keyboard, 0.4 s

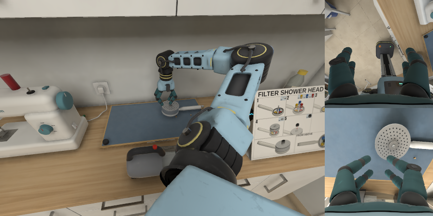R 16 409 547, 0 100 0, 98 0 22, 33, tips 19 -25 131, 19 25 131, -19 22 130, -19 -22 130. L -484 101 -16, 0 100 0, 44 0 90, 112, tips 19 66 131, 19 -66 131, -19 -66 131, -19 66 131. Base. Head -64 40. Camera 532, 0 64 77, 100 0 0

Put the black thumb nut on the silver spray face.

R> a89 f15 s65 q1 z2 thumb 0 -1 0 index 0 1 0 middle 0 1 0 ring 0 -1 0
